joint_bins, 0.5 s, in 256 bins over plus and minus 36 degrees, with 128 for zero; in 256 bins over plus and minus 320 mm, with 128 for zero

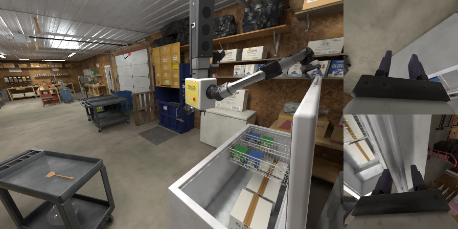R joints 139 53 -128 66 84 -95 -22, 559 -594 985, 19 -46 -86, 34 -79 50, 46. L joints 1 28 18 90 27 -100 47, 387 522 394, 0 0 -100, 89 -46 0, 42. Torso joints 608. Base. Camera -713 -1158 1072, 32 89 -32, 94 -35 -4

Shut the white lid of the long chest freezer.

116 134 140 127 119 129 126 126 128 128 128 128 128 128 128 114 128 128 128 128
